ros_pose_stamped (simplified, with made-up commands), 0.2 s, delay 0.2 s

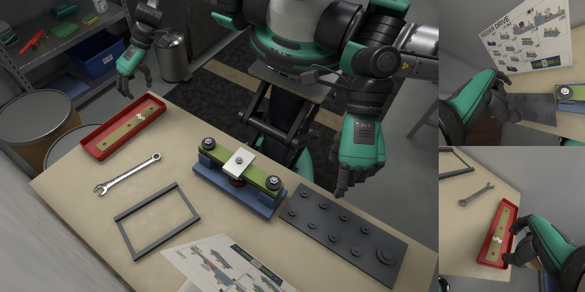R 402 -338 953, -1 1 -100, 98 -20 -1, 54, tips 15 12 125, 24 81 125, 7 81 125, -10 40 66, -22 39 60. L 412 286 1055, 0 -1 -100, -87 -49 1, 47, tips 16 -4 123, 15 -89 124, 6 -44 74, -10 -41 66, -21 -39 60. Base. Camera 772 282 1542, -46 -38 -80, -60 80 -3
right_pose: {position: {x: 0.4017, y: -0.3385, z: 0.9531}, orientation: {x: -0.773, y: -0.634, z: -0.002, w: 0.007}}
right_gripper: {position: 0.0540}
right_thumb: {thumb_x: 0.0148, thumb_y: 0.0118, thumb_z: 0.1246}
right_index: {index_x: 0.0235, index_y: 0.0807, index_z: 0.1252}
right_middle: {middle_x: 0.0066, middle_y: 0.0809, middle_z: 0.1252}
right_ring: {ring_x: -0.0100, ring_y: 0.0404, ring_z: 0.0661}
right_little: {little_x: -0.0215, little_y: 0.0393, little_z: 0.0596}
left_pose: {position: {x: 0.4120, y: 0.2861, z: 1.0550}, orientation: {x: 0.863, y: -0.505, z: 0.000, w: 0.003}}
left_gripper: {position: 0.0474}
left_thumb: {thumb_x: 0.0156, thumb_y: -0.0041, thumb_z: 0.1229}
left_index: {index_x: 0.0152, index_y: -0.0892, index_z: 0.1238}
left_middle: {middle_x: 0.0064, middle_y: -0.0438, middle_z: 0.0740}
left_ring: {ring_x: -0.0101, ring_y: -0.0406, ring_z: 0.0657}
left_little: {little_x: -0.0215, little_y: -0.0392, little_z: 0.0596}
base: {forward: 0.0000, left: 0.0000, turn_left: 0.000}

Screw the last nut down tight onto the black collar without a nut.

right_pose: {position: {x: 0.4017, y: -0.3385, z: 0.9533}, orientation: {x: -0.773, y: -0.634, z: -0.002, w: 0.007}}
right_gripper: {position: 0.0537}
right_thumb: {thumb_x: 0.0149, thumb_y: 0.0125, thumb_z: 0.1246}
right_index: {index_x: 0.0235, index_y: 0.0809, index_z: 0.1252}
right_middle: {middle_x: 0.0066, middle_y: 0.0810, middle_z: 0.1252}
right_ring: {ring_x: -0.0101, ring_y: 0.0404, ring_z: 0.0654}
right_little: {little_x: -0.0214, little_y: 0.0394, little_z: 0.0592}
left_pose: {position: {x: 0.4085, y: 0.2968, z: 1.0618}, orientation: {x: 0.880, y: -0.474, z: -0.003, w: -0.001}}
left_gripper: {position: 0.0475}
left_thumb: {thumb_x: 0.0158, thumb_y: -0.0048, thumb_z: 0.1232}
left_index: {index_x: 0.0148, index_y: -0.0898, index_z: 0.1245}
left_middle: {middle_x: 0.0064, middle_y: -0.0437, middle_z: 0.0737}
left_ring: {ring_x: -0.0101, ring_y: -0.0407, ring_z: 0.0659}
left_little: {little_x: -0.0209, little_y: -0.0391, little_z: 0.0591}
base: {forward: -0.0001, left: 0.0000, turn_left: 0.000}
